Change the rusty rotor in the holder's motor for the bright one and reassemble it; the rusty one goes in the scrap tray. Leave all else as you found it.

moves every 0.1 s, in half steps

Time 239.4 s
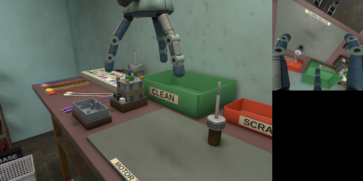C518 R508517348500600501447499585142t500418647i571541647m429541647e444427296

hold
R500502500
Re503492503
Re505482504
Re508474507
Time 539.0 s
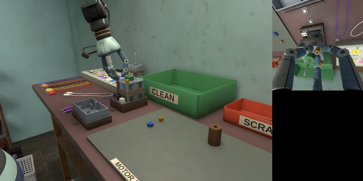C518 R481544436526596496500505600026t500479647i518511647m482511647e443429375

R500500500469388506500
R500500500467386505500
R500500500467384505500
R500500500469384506500
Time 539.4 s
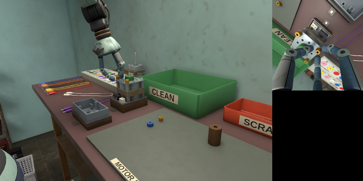C518 R481544436526596495426523563026t500479647i518511647m482511647e443429375

R500500500469386506500
R500500500467386505500
R500500500469388506500
R500500500469386506500t500503500i498498500m502499500
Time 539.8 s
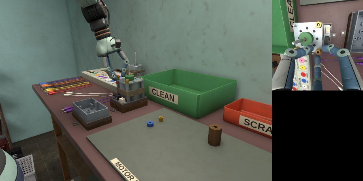C518 R481544436526596496405525481026t500479647i518511647m482511647e443429375

R500500500470386509500t500506500i496497500m504498500
R500500500471386511500i495497500
R503500499478404515500t500506500i495497500m504497500
R503500499488434517500t500506500i495497500m504497500
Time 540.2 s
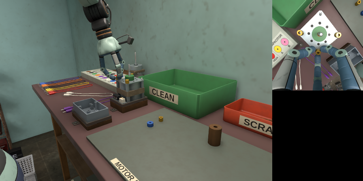C518 R481544436522597496448509415016t500485647i514508647m485509647e444429374

R503500499494462513500t500505500i495497500m504497500
Rt500506500i497499500m505498500
R500500500t500503498i496498498m504499498
R500500500500500500500t500506496i492495495m509496495
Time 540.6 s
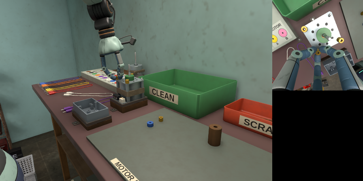C518 R482544436517598497462504408010t500489647i512507648m487507647e445429374

Rt500509494i487492492m513493492
Rt500510495i487492492
R500498500507534499500
R501498498514582497500
R501498498519608497500
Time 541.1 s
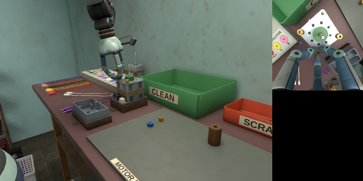C518 R482544436517599497438509422009t500489647i511506647m488507646e445429374

R501500498519614495500
R499498497519614495500
R499498497519614495500
R499500497521616496500
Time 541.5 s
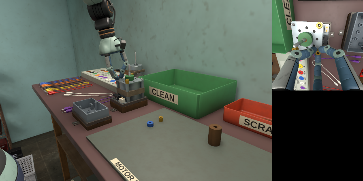C518 R482544436517598497401517498008t500489647i511505646m489508646e445429374

R497500497521618496500i487495493m510492493
R497498497519616495500
R498498499519616495500i488498494m510490493
R498500499521616496500
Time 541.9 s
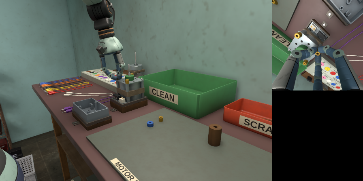C518 R481544435517598497437514576008t500490647i510503646m489509646e445429374

R497500501521616496500i488499495m510488493
R497498501521616496500
R499498502521618496500
R499500502521618496500
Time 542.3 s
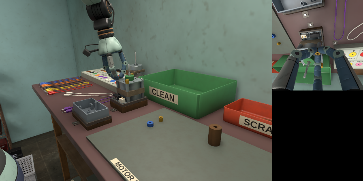C518 R481544435517599497517500598008t500490646i510504646m487508647e445429374

R500500500519618495500
R500500500519616495500t500509495i489499495m512488491
R502500501521616496500
R502500501521616496500
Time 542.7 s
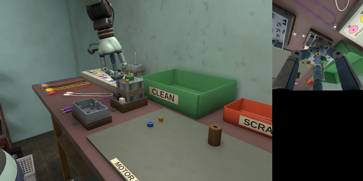C518 R481544436517599497587487548008t500491646i510505646m487507647e445429374

R502500501519614495500
R502500501519614495500
R502500501520618494500
R503498499520616494500
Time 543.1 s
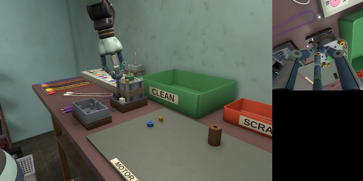C518 R481544436517599497592483464008t500491646i510505646m487507646e445430374

R501498498521618496500t500508496i487499494m511489492
R501500498521618496500
R501500498521616496500
R501500498517596496500
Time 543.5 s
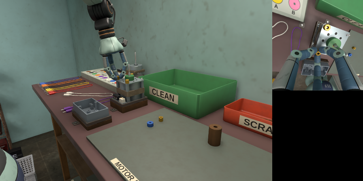C518 R481544436517599497530493405008t500490646i510506646m487506646e445430374

R499500497511566496500t500507496i489497494m510491493
R497500497504534495500t500504499i495499498m505496498
R497500497501506494500t500500499i501500500m500501500
R495500498491464492500t500498500i502502500m498502501
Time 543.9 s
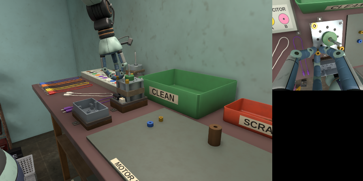C518 R482544436519598497500497400010t500489647i511506647m487506646e445429374

R495500498479422489500t500496499i504503500m496503500
R496500498473396492500t500492499i507504499m493505500
R498500499471390501500t500491499i507504499m495504500
R500500500469388506500t500494500i505502500m498502500
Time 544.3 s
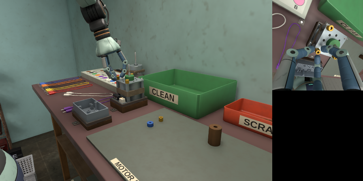C518 R481544436526596496562480425024t500481646i517510646m482510646e443429374

R502500501467386505500t500498501i502501501
R502500501469386506500
R500500500469388506500i499500500
R500500500469386506500
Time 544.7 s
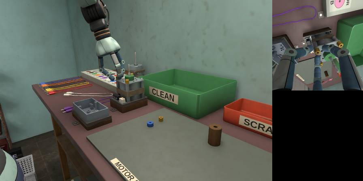C518 R481544436526596496596474503027t500479647i519511647m482510646e443429375

R500500500469386506500
R500500500469388506500
R500500500467386505500
R500500500467388505500
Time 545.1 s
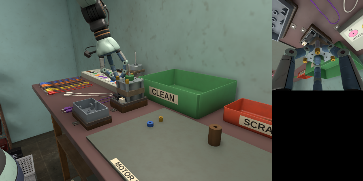C518 R481544436526596496560487579026t500479647i518511647m482510646e443429375

R499500502469388506500
R499500502469388506500
R500500500469388506500
R500500500469386506500
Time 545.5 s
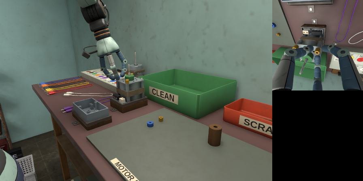C518 R481544436526596496480510598026t500479647i518511647m482510646e443429375

R500500500469386506500
R500500500469388506500
R500500500467386505500
R500500500470388504500
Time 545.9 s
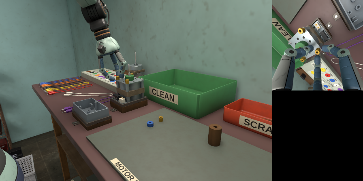C518 R481544436526596495414525545026t500479647i518511647m482510646e443429375

R500500500469386506500
R501500498467386505500
R500500500467384505500t500503500i498499500m501500501
R500500500470386509500t500505500i496497500m503498501
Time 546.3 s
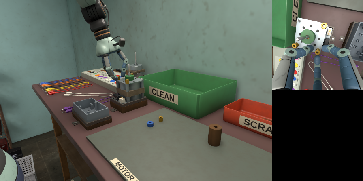C518 R481544436526596495412522459026t500479647i518511647m482510646e443429375

R500500500473388512500t500505500m504498500
R503500499478404515500t500505500i496497500m505497500
R503500499488436517500t500505500i496497500m505497500
R503500499494464513500t500505500i496498500m505497500
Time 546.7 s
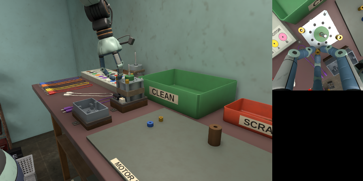C518 R481544436519598497457505410014t500486647i514508647m486508647e444429374

Rt500505500i495498500m505497500
Rt500501499i499500499m502499499
R500500500500500500500t500505497i495497497m506497496
Rt500508495i490494494m510494493
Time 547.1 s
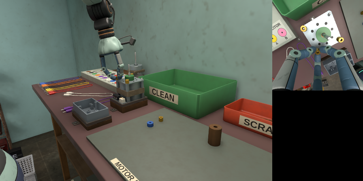C518 R481544436517598497462504407010t500488647i512507647m489507647e445429374

R500500500t500511494i487492492m513493492
R500498500507534499500t500510495i488492493m512493493
R500498500514582497500
R500498500519608495500
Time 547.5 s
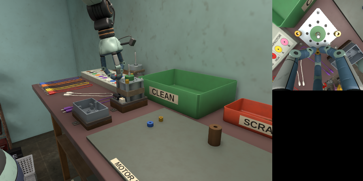C518 R481544436517599497430510429009t500488646i511506646m490507646e445429374

R500498500519616495500
R498498499521616496500
R500498500521614496500m510492494
R501498498521618496500
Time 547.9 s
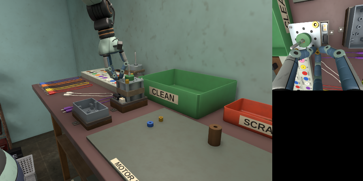C518 R481544436517599498402517509009t500488647i511505646m490507646e445429374

R499498497519618495500
R498498499519618495500
R500500500521616496500i489495494m510491493
R500500500521616496500
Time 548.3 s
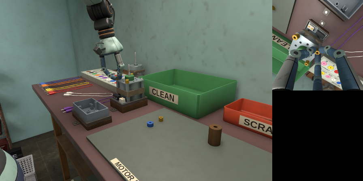C518 R481544436517599497445512583008t500488647i510506646m489507646e445429374

R498498499519616495500
R498500499519618495500
R500500500521616496500t500511495i491494495m511491493
R500500500522616494500
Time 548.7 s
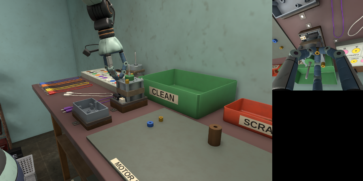C518 R481544436517599497529498596008t500488646i510506645m489506647e445429374

R500500500520616494500
R500500500521616496500
R500500500521616496500
R500500500519614495500i491492495m512490492
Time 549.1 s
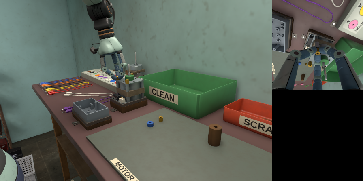C518 R481544436517599497591486538008t500489646i510507646m488507647e445429374

R500500500519614495500
R500500500521616496500
R500500500522618494500
R500500500520616494500
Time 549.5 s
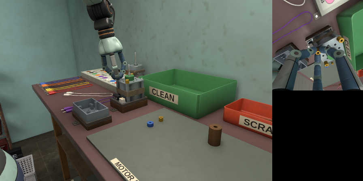C518 R481544436517599497587484454009t500489646i511506647m489506647e445429374

R500500500519618495500
R500500500521618496500
R500500500521616496500i488492493
R500500500517594496500
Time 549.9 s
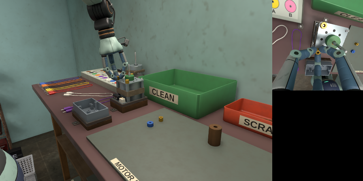C518 R481544436516599497521494403009t500489646i512506647m489506646e445429374

R500500500511566496500t500508496i489493494m509491494
R498500499506536496500t500504498i495497497m504496497
R498500499501506494500t500499500i501500500m499500500
R497500501491464492500t500498500i502502500m498501500
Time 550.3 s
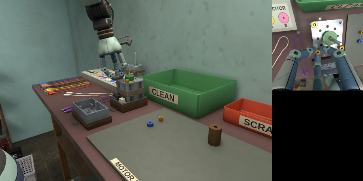C518 R481544436520598497503496400011t500487647i513506647m489507646e444429374

R497500501479424489500t500496500i504502500m496502500
R497500501473398492500t500492499i507504499m493504500
R498500499470388500500t500492500i505503500
R500500500470386504500t500495500
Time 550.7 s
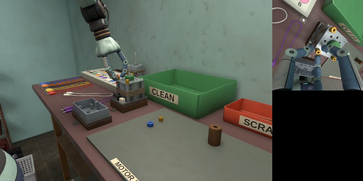C518 R481544436526596495570478432025t500479646i518510647m483510646e443429375

R502500501469388506500
R500500500469386506500
R500500500469388506500
R500500500469388506500
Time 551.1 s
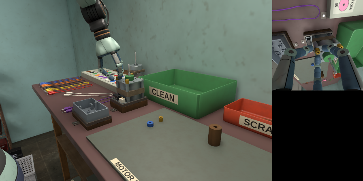C518 R481544436526596496596474514027t500479647i519510647m481511646e443429375

R500500500469386506500
R500500500469386506500
R500500500467386505500
R500500500467386505500
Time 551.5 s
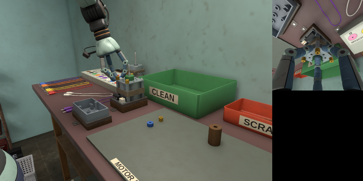C518 R481544436526596496552490585027t500479647i519510647m481511646e443429375

R500500500467386505500
R500500500469386506500
R500500500469386506500
R500500500467386505500
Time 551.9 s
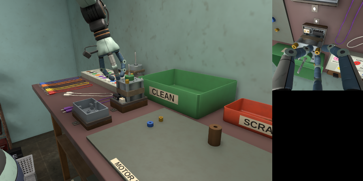C518 R481544436526596496470512595027t500479647i519510647m481511646e443429375

R500500500467388505500
R500500500469386506500
R500500500469384506500
R500500500469386506500
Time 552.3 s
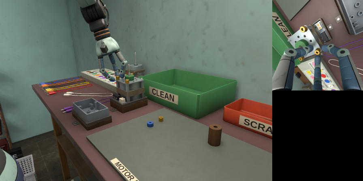C518 R481544436526596496410526534027t500479647i519510647m481511646e443429375

R500500500467388505500
R500500500467388505500
R500500500469384506500t500503500i497499500m502499500
R500500500470386509500t500505500i495498500m504498500
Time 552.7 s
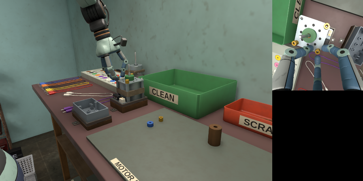C518 R481544436526596496416520450025t500480647i518510647m482511646e443429375

R502500501471386511500t500505500
R502500501478406515500t500505500i495497500m504498500
R503500499488434517500t500505500i495497500m504498500
R503500499494464513500t500505500i495497500m504498500
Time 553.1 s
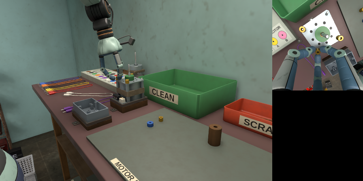C518 R481544436518598497460505409014t500486647i512507647m486508647e444429374

Rt500505500i494497499m504497500
R500500500t500500499i499499499m504497500
Rt500502499i497498498m500499499
Rt500506497i492495496m505497497
R500500500507534499500t500509496i488493494m508496495
